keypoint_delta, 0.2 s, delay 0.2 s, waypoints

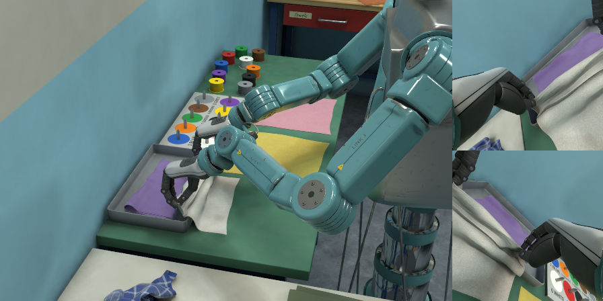R -36 856 1451, -17 98 4, -96 -18 22, 0, tips 18 40 122, 21 55 123, 4 46 125. L -95 851 1258, -16 99 4, 96 17 -23, 0, tips 17 -41 123, 21 -54 125, 5 -47 125. Base. Camera 917, 1 49 87, 100 -2 0

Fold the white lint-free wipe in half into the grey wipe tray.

R503511499502499500502500500t499507497i500497499m501495497 L499515501501500500501500500t501483493i499514494m500506496 B500501500
